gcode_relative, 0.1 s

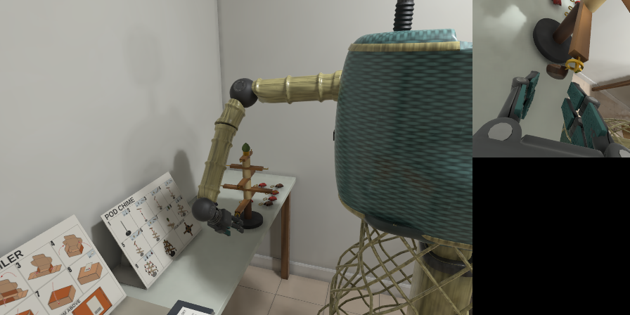R 595 -69 74, -16 -71 -69, -93 -13 35, 50. Base. Camera 49 1016 803, 41 -85 -33, -91 -42 -4

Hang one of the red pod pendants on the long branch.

G91 G1 X8.5 Y4.8 Z13.9 A0.3 B0.5 C0.9 S50.1
